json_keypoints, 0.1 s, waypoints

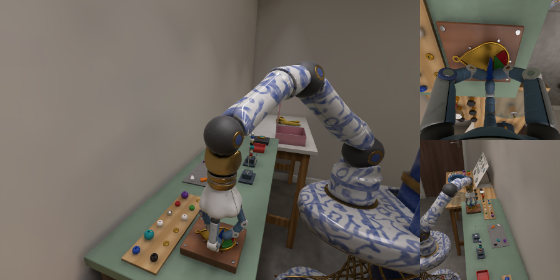R 461 363 43, 1 0 -100, -83 56 -1, 12, tips 0 -14 132, 13 7 133, -11 6 132. Base. Camera 397 710 405, 24 -92 -32, -97 -25 1
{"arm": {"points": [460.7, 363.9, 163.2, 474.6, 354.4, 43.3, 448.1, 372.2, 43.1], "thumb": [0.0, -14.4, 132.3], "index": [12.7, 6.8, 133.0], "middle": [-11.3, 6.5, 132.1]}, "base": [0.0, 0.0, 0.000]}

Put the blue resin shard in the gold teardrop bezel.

{"arm": {"points": [461.5, 363.4, 161.9, 470.0, 356.6, 42.0, 454.2, 368.9, 41.9], "thumb": [0.0, -12.0, 130.7], "index": [9.6, 3.7, 130.0], "middle": [-10.7, 5.0, 131.4]}, "base": [0.6, 0.5, 0.000]}
